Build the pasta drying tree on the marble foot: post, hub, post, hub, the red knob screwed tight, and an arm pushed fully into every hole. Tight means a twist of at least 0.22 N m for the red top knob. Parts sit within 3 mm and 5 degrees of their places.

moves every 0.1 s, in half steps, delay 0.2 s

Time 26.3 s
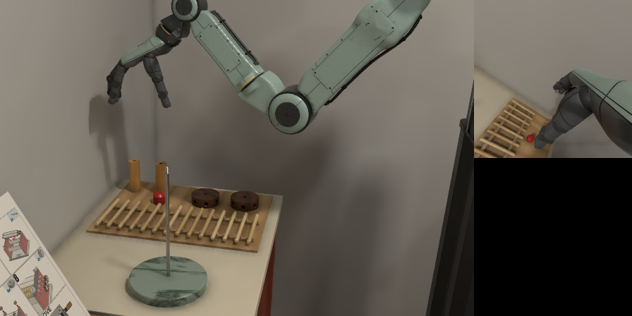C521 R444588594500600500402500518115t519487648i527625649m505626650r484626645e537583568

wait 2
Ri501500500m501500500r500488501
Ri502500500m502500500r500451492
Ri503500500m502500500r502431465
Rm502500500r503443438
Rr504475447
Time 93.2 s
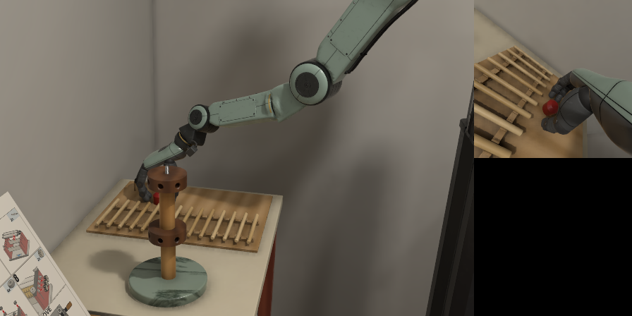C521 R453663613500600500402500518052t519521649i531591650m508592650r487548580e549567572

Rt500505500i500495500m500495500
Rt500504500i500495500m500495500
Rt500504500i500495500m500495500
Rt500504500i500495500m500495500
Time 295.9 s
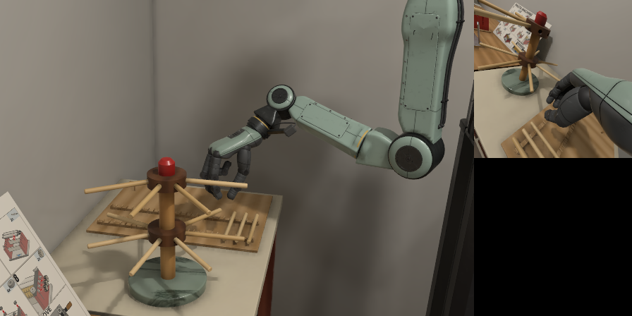C521 R499637565491598482403487479015t520539649i530573650m508573650r487549579e603597539

R508550529514532485500
R508550529514532485500
R505548524514528485500
R503540515512524486500
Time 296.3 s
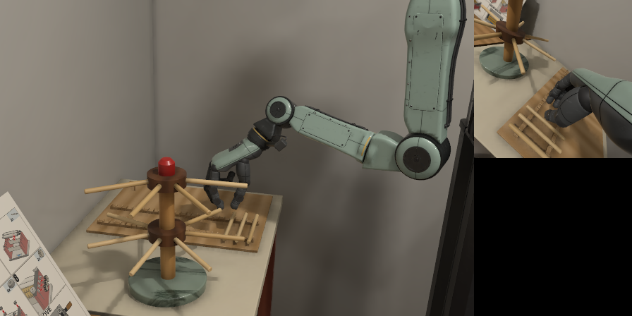C521 R501647572498600491400498500015t520539649i530573650m508573650r487549579e605597538

R502524507508514494500
hold
hold
R500500500500500500500
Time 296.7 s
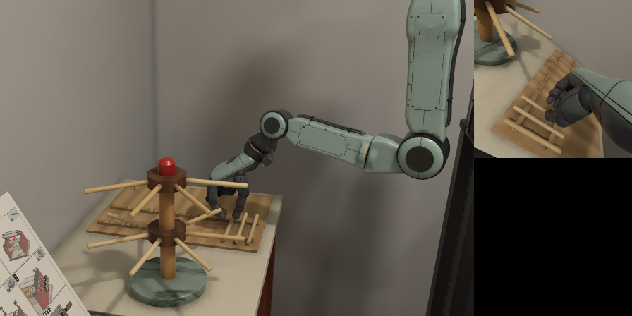C521 R502655576506600499402507518015t520539649i530573650m508573650r487549579e606597539

R498504500
R498518500500500498500
R500530500
R500532500
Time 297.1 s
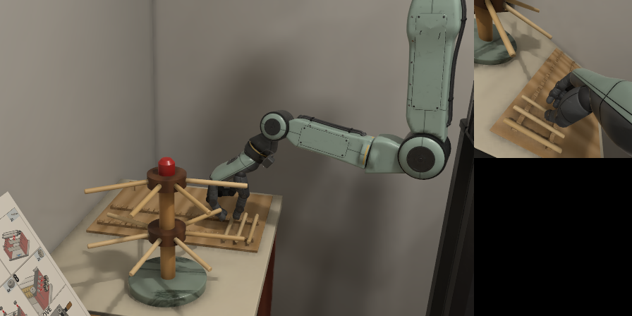C521 R502656576506600499402506518015t520539649i530573650m508573650r487549579e606597539

R500528500
R500516500
hold
hold
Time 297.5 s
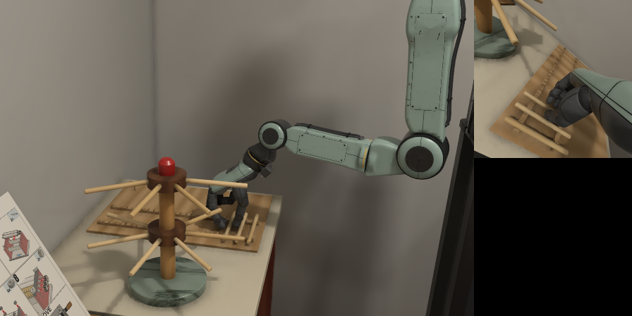C521 R502663576507600499402507518015t520539649i530573650m508573650r487549579e605597539

Rt500502500i500499500m500499500
R502500500498500500500t500505500i500496500m500496500
Rt500505500m500496500
R500500500t500505500i500496500m500495500
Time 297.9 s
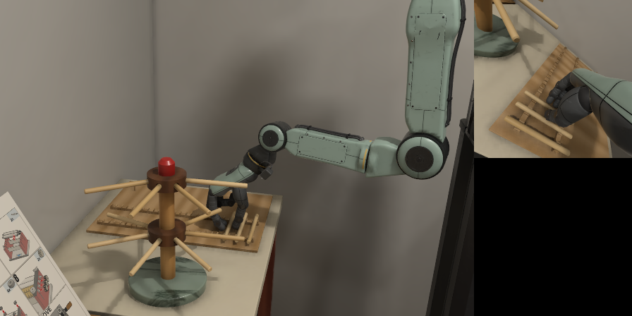C521 R502663576507600499402507518014t520540649i530573650m508573650r487549579e605597539

Rt499500499i500495500m500495500
Rt500504499i500499500m500499500
Rt501512496i499497498m500497498r500500498
Rt502520493i499494497m499495496r500500496
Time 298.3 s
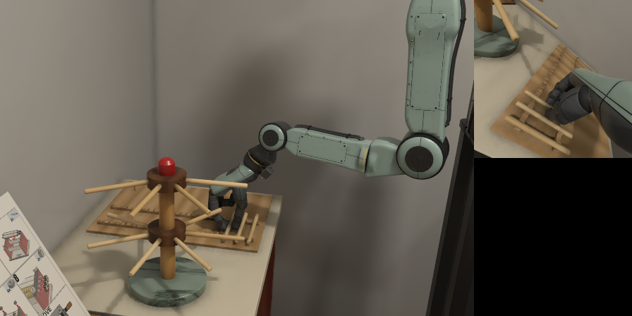C521 R502663576507600498402508518007t520541649i531568650m508568650r487549579e605597539

Rt502521493i498492497m499492496
Rt502519493r500500497
R498496501r500500497
R498484501r500500497
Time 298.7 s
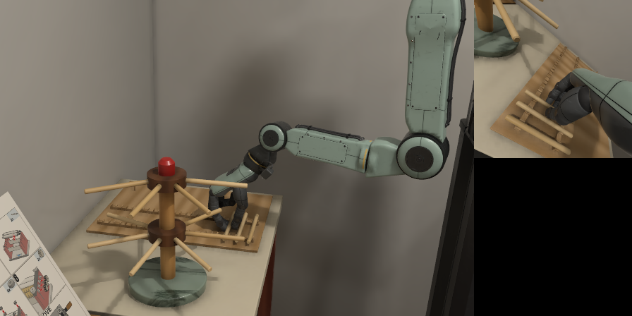C521 R502663576507600498402508518005t520545648i530568650m508568649r487549576e605597539

R498472501t502518494r500501497
R500470500i499491497r500501497
R500472498
R500482498r500501497
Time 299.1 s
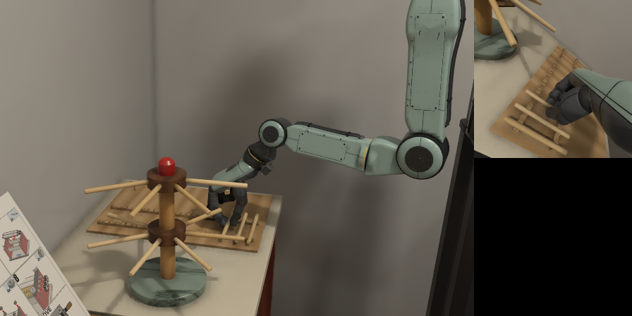C521 R502659576507600498402507518005t520545648i530569650m508569650r487549572e605597539

hold
hold
Rr500501499
R498498500500498500500
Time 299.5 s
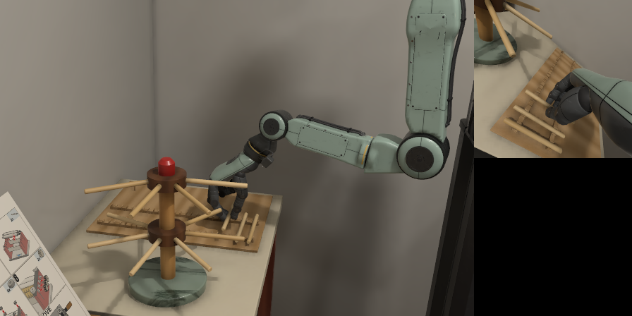C521 R502656576507600498402507518005t520545648i530569650m508569650r487550568e605597539

R488480497500492500500
R474460496500482502500
R453444491499474504500
R436436485497468503500
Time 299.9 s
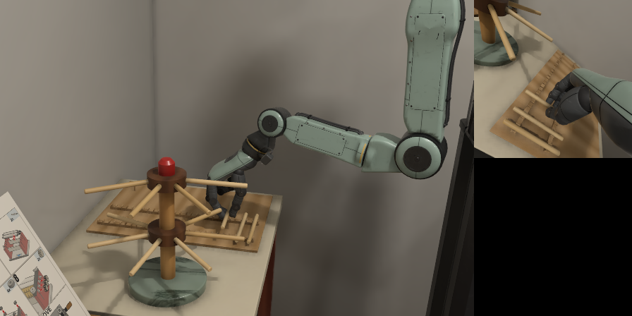C521 R499651575507600499401507511005t520545648i530569650m508569650r487551568e603597540

R427436480498464501500
R425442478498464501500
R426446472495464503500
R429448469495464503500
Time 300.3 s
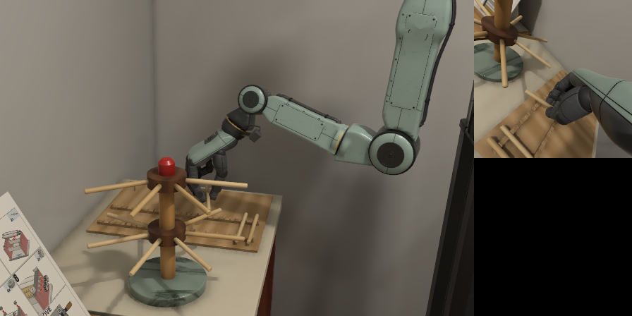C521 R484638571505600500401505485005t520545648i530569650m508569650r487551568e587597547

R432450465497466503500
R435454462497466505500
R438456456495464505500
R441456455497464503500
